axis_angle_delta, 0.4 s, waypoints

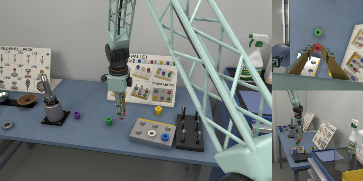R 457 -617 96, 1 -2 -100, 0 -100 2, 37. Base. Camera 216 220 816, 16 -81 -56, -98 -17 -2

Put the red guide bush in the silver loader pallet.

position: -7.8 5.7 0.1; rotation: 0.88 0.46 -0.12 1.1; gripper: 2.9
base: 0.0 0.0 0.0
